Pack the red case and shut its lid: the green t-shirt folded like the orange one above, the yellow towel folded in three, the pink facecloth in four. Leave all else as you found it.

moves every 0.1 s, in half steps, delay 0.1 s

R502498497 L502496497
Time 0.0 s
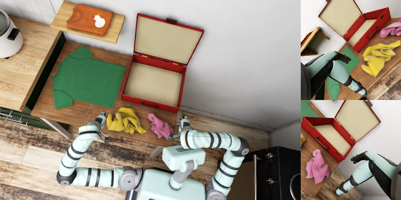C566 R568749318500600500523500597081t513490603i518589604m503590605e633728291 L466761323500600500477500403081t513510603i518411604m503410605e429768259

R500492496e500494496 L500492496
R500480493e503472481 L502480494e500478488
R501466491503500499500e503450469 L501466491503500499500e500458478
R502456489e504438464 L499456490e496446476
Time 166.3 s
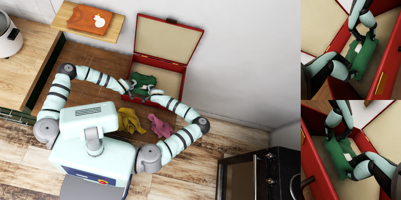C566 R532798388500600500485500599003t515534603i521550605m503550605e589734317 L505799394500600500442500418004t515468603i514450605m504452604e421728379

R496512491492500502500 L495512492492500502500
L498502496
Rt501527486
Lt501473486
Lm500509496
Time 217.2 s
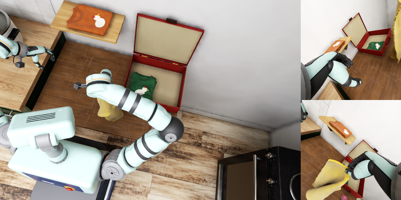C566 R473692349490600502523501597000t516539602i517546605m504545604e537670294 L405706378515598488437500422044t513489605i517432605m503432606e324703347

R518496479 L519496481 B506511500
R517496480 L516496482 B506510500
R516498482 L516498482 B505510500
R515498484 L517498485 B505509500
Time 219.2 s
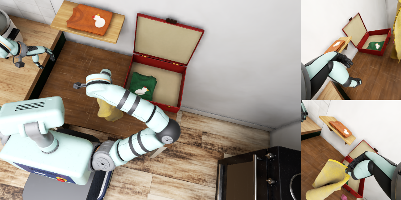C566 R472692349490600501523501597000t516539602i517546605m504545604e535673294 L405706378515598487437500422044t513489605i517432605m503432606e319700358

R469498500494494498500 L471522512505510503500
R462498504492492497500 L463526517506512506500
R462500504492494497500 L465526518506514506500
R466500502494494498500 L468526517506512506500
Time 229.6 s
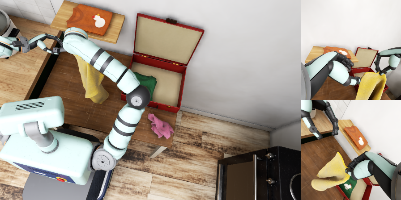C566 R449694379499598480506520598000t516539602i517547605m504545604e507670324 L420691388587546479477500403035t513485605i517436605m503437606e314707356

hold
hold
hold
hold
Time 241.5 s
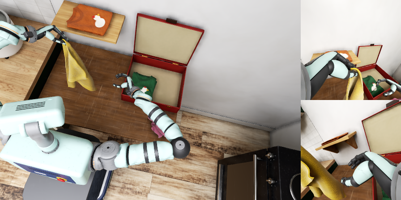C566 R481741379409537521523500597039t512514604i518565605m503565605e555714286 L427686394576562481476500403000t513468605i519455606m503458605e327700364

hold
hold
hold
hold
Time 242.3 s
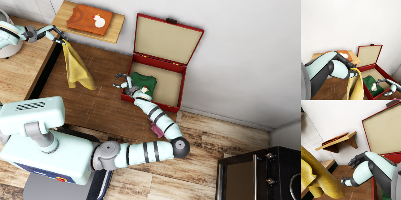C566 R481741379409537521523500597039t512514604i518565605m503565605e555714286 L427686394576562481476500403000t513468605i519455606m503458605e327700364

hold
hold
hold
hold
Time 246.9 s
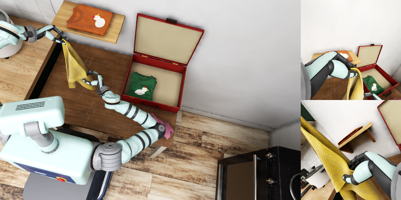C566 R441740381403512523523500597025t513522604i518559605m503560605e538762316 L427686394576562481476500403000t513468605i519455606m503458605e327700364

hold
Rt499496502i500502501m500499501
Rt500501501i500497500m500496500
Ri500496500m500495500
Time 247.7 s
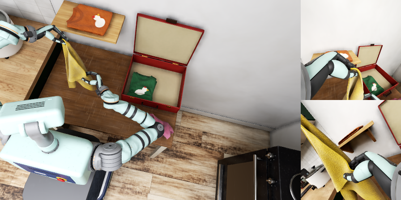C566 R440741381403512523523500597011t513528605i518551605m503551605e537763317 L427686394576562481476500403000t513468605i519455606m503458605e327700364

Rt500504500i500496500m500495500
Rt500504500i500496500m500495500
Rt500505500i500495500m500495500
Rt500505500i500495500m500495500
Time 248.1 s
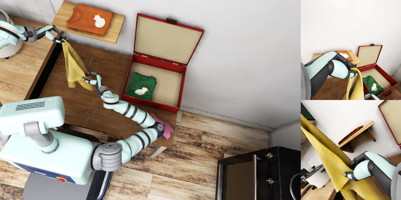C566 R440741381403512523523500597002t513532605i518547605m503546606e537763317 L427686394576562481476500403000t513468605i519455606m503458605e327700364

Rt500506500i500494500m500494500
Rt500508499i500493499m500494499
Rt500503499i500492498m500494499
Rt501512496m501495497
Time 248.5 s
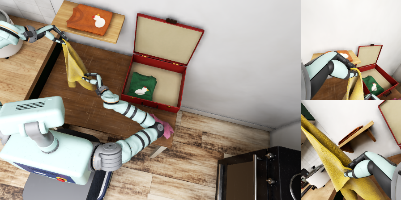C566 R440741381403512523523500597000t513531606i518546607m503543607e537763317 L427686394576562481476500403000t513468605i519455606m503458605e327700364

Rt502525491i498485494m501491495
Rt504536484i497480490m502488493
Rt504539481i496478488m502487492
Ri496477488
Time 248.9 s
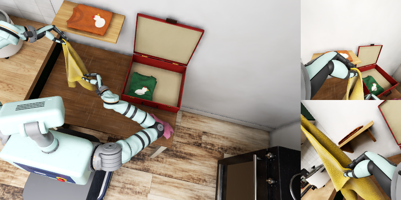C566 R440741381403512523523500597000t513532606i519544606m502541606e537763317 L427686394576562481476500403000t513468605i519455606m503458605e327700364

hold
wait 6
R502496497
hold
hold
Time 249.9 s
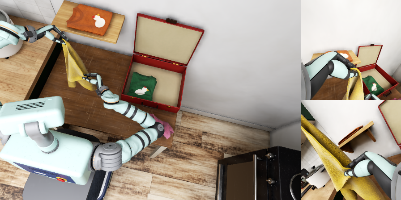C566 R440740381403512523523500597000t513533606i519545606m502540606e538762317 L427686394576562481476500403000t513468605i519455606m503458605e327700364

hold
R511488493498500492500 L493496493501500503500
R522478488495500482500 L484496488
R525472487495500478500 L484496485501500503500
R523472486495500478500 L484496485501500503500
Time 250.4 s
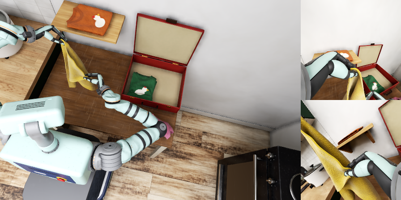C566 R443738380405521523523500597000t513533606i519545606m502540606e543751317 L425686393576563482476500403000t513468605i519455606m503458605e325700363

R523472486495500478500 L483496487501500503500
R522472488495500478500e523416491 L483496487501500503500
R519472486495498478500 L483496487500500504500
R519470486495498478500 L483496487500500504500
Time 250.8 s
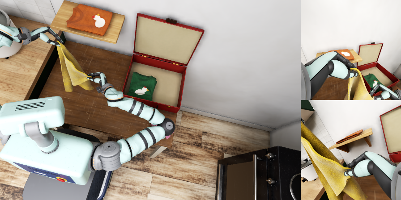C566 R448733377410537522523500597000t513533606i519545606m502540606e548733315 L421686391574565482477500403000t513468605i519455606m503458605e322699360

R516470486495500478500 L484496485501500503500
R516470486495500478500 L482498484501500503500
R515468488495500478500 L482498484501500503500
R513466487495500478500 L484498485501500503500
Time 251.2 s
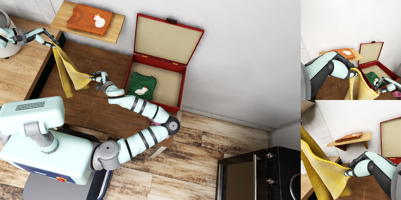C566 R453728375417553520523500597000t513533606i519545606m502540606e549719312 L417686388573566482477499403000t513468605i519455606m503458605e319699357

R512464484494500480500 L484500485501500503500
R512462484494500480500 L482502484501500503500
R511462483495500478500 L482502484501500503500
R511464483495500478500 L483504482501500503500
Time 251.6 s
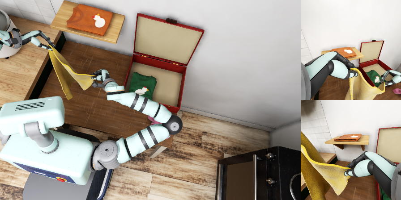C566 R456721372427566517523500597000t513534606i519545606m502540606e548709311 L413687385571568483477500403000t513468605i519455606m503458605e315699354

R510464485495498478500 L485504483501500503500
R508464484495498478500 L485506483501502503500
R505466484495500478500 L485506483501502503500
R502468485495500478500 L486506484501500503500
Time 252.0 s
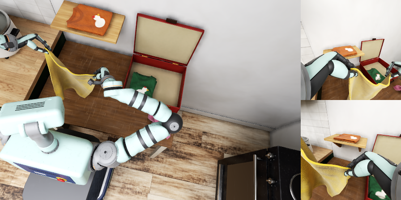C566 R458714369438577514523500597000t513534606i519545606m502540606e546702310 L410689382570569483477500403000t513468605i519455606m503458605e313699351

R502470485495500478500 L486510484501500506500
R502472485495500478500 L487512483501500506500
R501472484495500478500 L487514483501500506500
R499472483495500478500 L489518484503500507500
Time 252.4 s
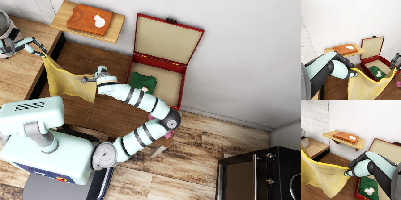C566 R459708365453588511523500597000t513534606i519545606m502540606e540692312 L407692378568572484477500403000t513468605i519455606m503458605e309699346

R499474483495500478500 L490522482502500508500
R499474483495500478500 L490524482500500507500
R499476483495500478500 L489526484501500506500
R498478485496500481500 L491526485501500506500
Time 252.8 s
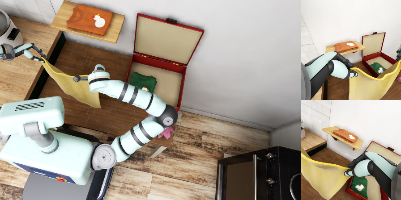C566 R459703362469595507523500597000t513534606i519545606m502540606e534684313 L404698375564575485477500403000t513468605i519455606m503458605e306700341

R498486489498500489500 L495514490
R499494494
L502498497
L504498498
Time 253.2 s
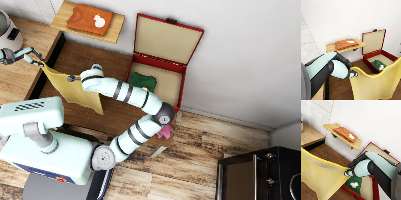C566 R459701360476597505523500597000t513534606i519545606m502540606e532681313 L403701374563576485477500403000t513468605i519455606m503458605e305700340

hold
hold
L500496496
hold
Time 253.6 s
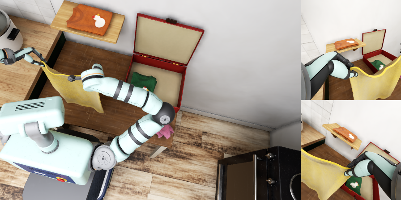C566 R459701361476597505523500597000t513534606i519545606m502540606e532681313 L403701374563576485477499403000t513468605i519455606m503458605e305700340

hold
L502496497
hold
hold
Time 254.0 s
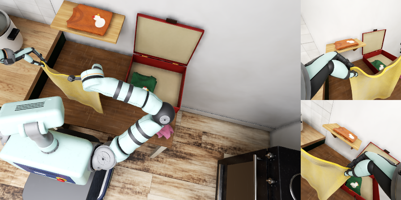C566 R459701361476597505523500597000t513534606i519545606m502540606e532681313 L403701374563576485477499403000t513468605i519455606m503458605e305700340

hold
hold
hold
hold
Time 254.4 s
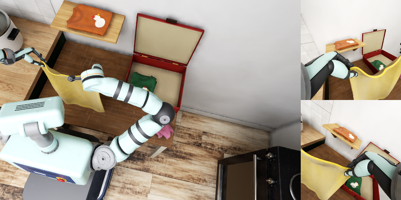C566 R459701361476597505523500597000t513534606i519545606m502540606e532681313 L403701374563576485477499403000t513468605i519455606m503458605e305700340

hold
hold
hold
hold
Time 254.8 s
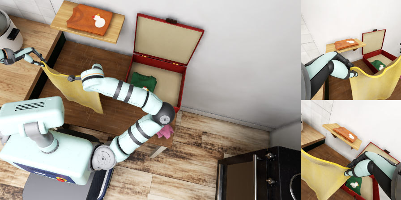C566 R459701361475597505523500597000t513534606i519545606m502540606e532682313 L403701374563576485477499403000t513468605i519455606m503458605e305700340

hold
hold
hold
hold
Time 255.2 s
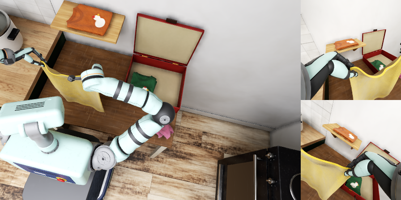C566 R459701361476597505523500597000t513534606i519545606m502540606e532682313 L403701374563576485477499403000t513468605i519455606m503458605e305700340

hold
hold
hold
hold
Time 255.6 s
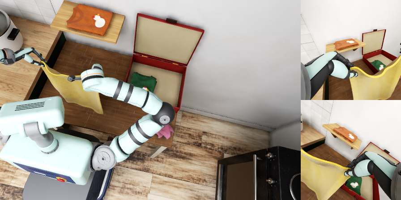C566 R459701361476597505523500597000t513534606i519545606m502540606e532681313 L403701374563576485477499403000t513468605i519455606m503458605e305700340

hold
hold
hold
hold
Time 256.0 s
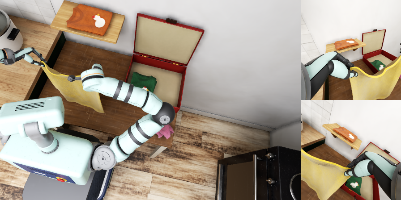C566 R459701361475597505523500597000t513534606i519545606m502540606e532682313 L403701374563576485477499403000t513468605i519455606m503458605e305700340

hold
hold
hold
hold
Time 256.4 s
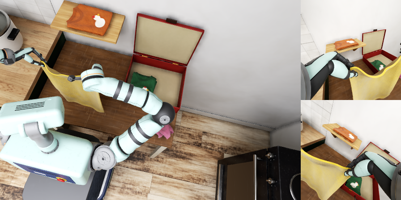C566 R459701361475597505523500597000t513534606i519545606m502540606e532682313 L403701374563576485477499403000t513468605i519455606m503458605e305700340

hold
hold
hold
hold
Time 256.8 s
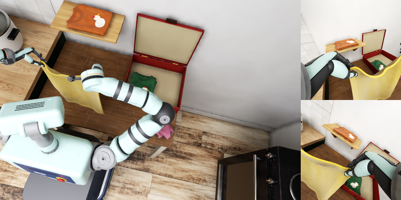C566 R459701361476597505523500597000t513534606i519545606m502540606e532681313 L403701374563576485477499403000t513468605i519455606m503458605e305700340

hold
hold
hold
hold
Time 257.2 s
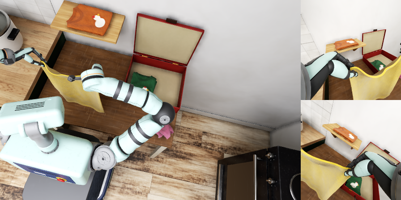C566 R459701361475597505523500597000t513534606i519545606m502540606e532682313 L403701374563576485477499403000t513468605i519455606m503458605e305700340

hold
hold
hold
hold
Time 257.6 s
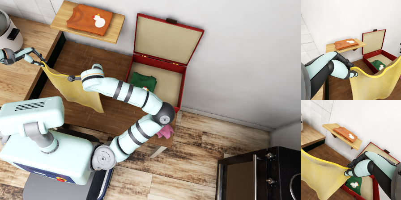C566 R459701361475597505523500597000t513534606i519545606m502540606e532682313 L403701374563576485477499403000t513468605i519455606m503458605e305700340

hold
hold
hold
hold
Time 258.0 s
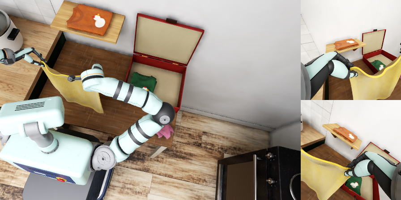C566 R459701361475597505523500597000t513534606i519545606m502540606e532682313 L403701374563576485477499403000t513468605i519455606m503458605e305700340

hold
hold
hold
R501500498 L499500497
R504516500 L499518502502502501500
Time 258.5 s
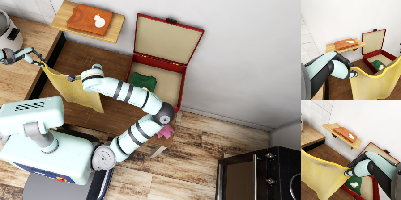C566 R459701361475597505523500597000t513534606i519545606m502540606e532682313 L403701374563576485477499403000t513468605i519455606m503458605e305700340

R507534504 L499536509502502504500
R508540510501500498500 L500542512
R509540513 L502540515502500504500
R507538519 L504536519502500504500
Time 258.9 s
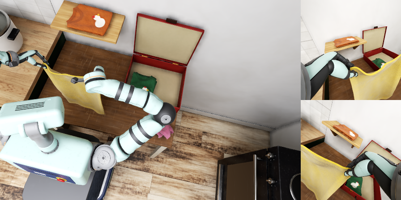C566 R460709363476597506523500597000t513534606i519545606m502540606e534685314 L403709376561578485476500403000t513468605i519455606m503458605e304701339

R507536523499500497500 L507534523501500506500
R507532526 L509534527501500506500
R508532531 L508532531502500504500
R510532533501500498500 L510530533502500504500
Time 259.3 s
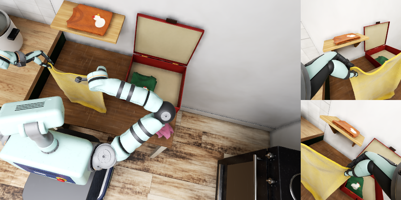C566 R462718370477597505523500597000t513534606i519545606m502540606e536691318 L404719383558580486476500403000t513468605i519455606m503458605e305705344

R510532533499500497500 L510530533501500506500
R508530531 L508530531
R508530531 L508530531501498503500
R508530531501500498500 L510530530502498504500
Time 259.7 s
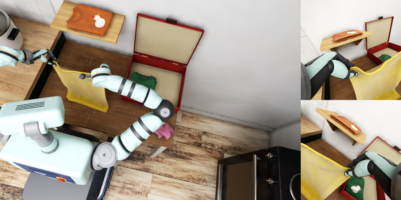C566 R464725377479598504523501597000t513534606i519545606m502540606e536695321 L406725390556582486476500403000t513468605i519455606m503458605e307707348

R508530531 L510530530
R508530531e498536522 L508528531502500501500
R508530531 L508528531501500503500
R508530531 L508528531502500504500
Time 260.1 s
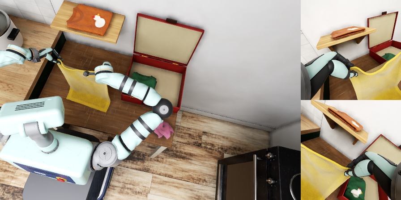C566 R466732384479598504523501597000t513534606i519545606m502540606e536701325 L408732398554583487476500403000t513468605i519455606m503458605e310711353

R510530530 L508530531
R508528531501500498500 L508530531501500503500
R508528531 L510528533501500503500
R510528533 L509526534
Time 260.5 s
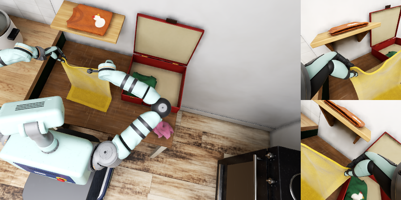C566 R468739392480598504523500597000t513534606i519545606m502540606e535708329 L410740406552584487476500403000t513468605i519455606m503458605e313716358

R510528533 L507528533501500503500
R508530531 L508528531502500504500
R508530531501502498500 L508528531
R508528531 L508528531502498501500
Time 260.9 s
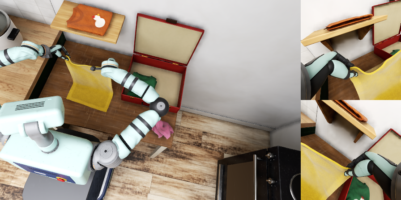C566 R470747400480598504523500597000t513534606i519545606m502540606e534713332 L412747414551585487476500403000t513468605i519455606m503458605e317720363

R507528533 L508528531502498504500
R508530531 L510528533
R508530531 L510528533501500503500
R510528533501500498500 L508530531
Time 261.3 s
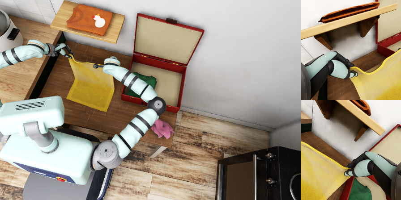C566 R471754408481598504524500597000t513534606i519545606m502540606e532719335 L414754421549586488477500403000t513468605i519455606m503458605e321725366

R508528531 L508530531503500502500
R508530531 L508528531503500502500
R508528531 L508528531501500503500
R508528531 L508528531501500503500
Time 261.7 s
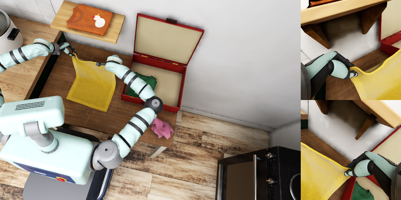C566 R473761415482598504524500597000t513534606i519545606m502540606e529724337 L415761429548587488476500403000t513468605i519455606m503458605e326730370

R508530531501500498500 L508528531
R508530531 L508528531502500504500
R508528531 L508528531
R508528531 L508528531
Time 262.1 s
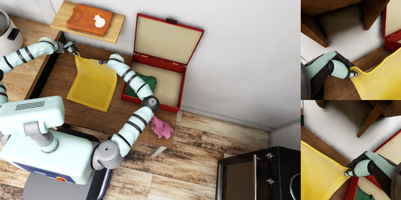C566 R475769424482598504523500597000t513534606i519545606m502540606e525730341 L417769438545588489476500403000t513468605i519455606m503458605e333735373

R508526529501500498500 L508526529501498503500
R505516515 L506514516
L502502504
L499496497503500499500
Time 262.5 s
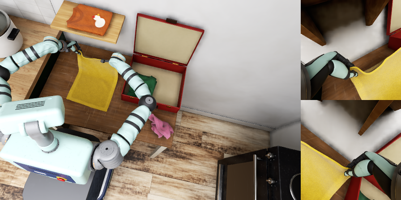C566 R476774429483598504523500597000t513534606i519545606m502540606e522733342 L419774442544589489477499403000t513468605i519455606m503458605e337738375

hold
R501496498
hold
hold
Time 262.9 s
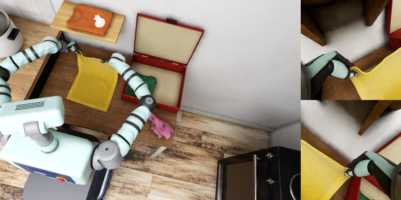C566 R476773428483598504523500597000t513534606i519545606m502540606e522733342 L418773442545589490477500403000t513468605i519455606m503458605e337738375

hold
hold
hold
R499512487504500500500 L503512492504500500500
R498530480510500499500 L503530488512500500500
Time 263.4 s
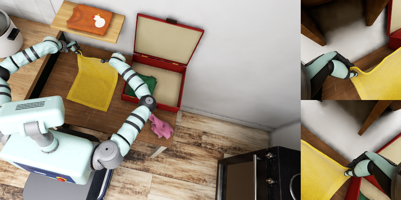C566 R476774428483598505523499597000t513534606i519545606m502540606e522733342 L418774442545589490477501403000t513468605i519455606m503458605e337738375

R498532477511500498500 L502532482513500501500
R496528473511500498500 L500530481512500500500
R495526471514500497500 L497526479513500499500
R494524468514500497500 L494522475514500500500
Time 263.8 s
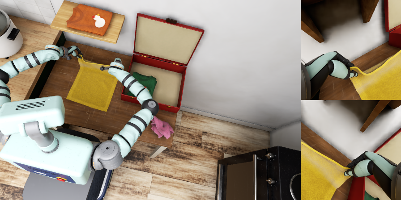C566 R476781424485598514523490597000t513534606i519545606m502540606e526738339 L419782439544590498477510403000t513468605i519455606m503459605e334742373

R492520464511500498500 L493520470514500500500e481518485
R491518461511500498500 L495518466514500500500
R491520461514498497500 L494518465513500499500
R491520461514500497500 L493518467513500499500
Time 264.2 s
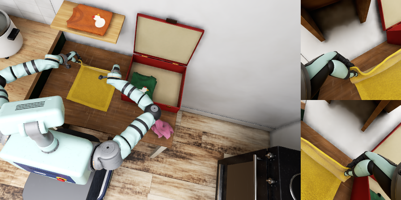C566 R474787415487596525522479595000t513534606i519545606m502540606e531745333 L417787433545589509477522405000t513468605i519455606m503459605e328749368

R493520462512500496500 L494520468513500501500
R492520464511500498500 L493522470513498501500
R493522467511500498500e507526485 L495522471513498499500
R493522467514500497500e505526484 L495522471513500499500m501509495
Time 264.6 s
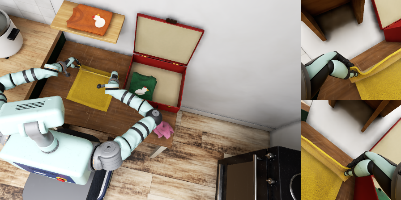C566 R472792408489594533522469593000t513534606i519545606m502540606e533751329 L415792426545587519478531407000t513468605i519454606m503459605e325757362

R494524465514500497500 L495524471513500501500
R493524467511500498500 L493524470513498501500
R492526469508500498500 L493526470512498500500
R493526470508500498500 L495526471509498501500
